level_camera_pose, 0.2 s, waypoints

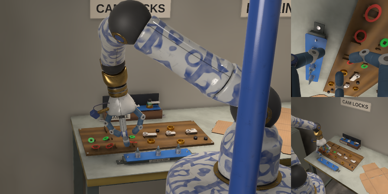R -39 574 1246, 18 98 7, -5 -6 100, 50, tips 0 -40 143, 25 14 133, -26 15 134. Base. Camera 621, 1 33 94, 100 -3 0
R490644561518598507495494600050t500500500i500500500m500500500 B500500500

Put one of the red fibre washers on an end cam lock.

R486644563518598507495494600039t500512490i496498499m503498499 B501500500
